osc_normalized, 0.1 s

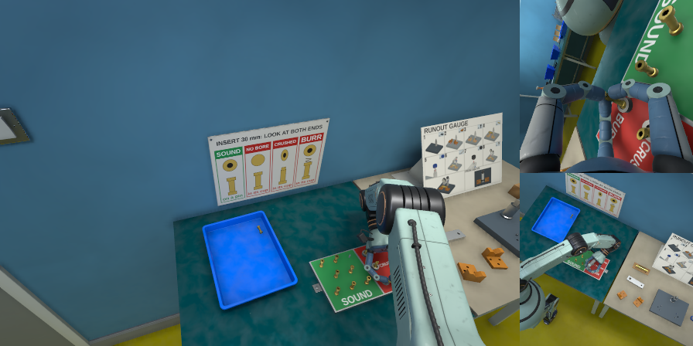R 289 -280 42, -88 29 -39, 37 -11 -92, 8, tips 0 -11 130, 12 5 132, -11 5 132. Base. Camera 55 184 732, 74 -24 -63, -31 -95 0

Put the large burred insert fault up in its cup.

[0.000, 0.000, 0.000, 0.000, 0.000, 0.000, 1.00, 0.000, 0.000, 0.000, 0.000, 0.000, 0.000, 0.000, 0.000, 0.000, 0.000, 0.000, 0.000]
